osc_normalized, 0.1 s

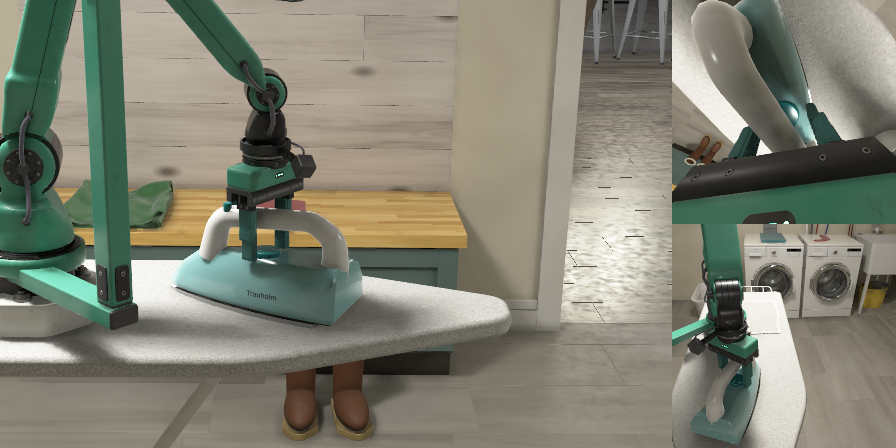R 254 -187 968, 0 0 -100, -99 -13 0, 60. Camera -750 -1281 1475, 69 66 -30, 69 -72 2

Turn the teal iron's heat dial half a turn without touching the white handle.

[0.000, 0.000, 0.050, 0.000, 0.000, 0.000, -0.09]
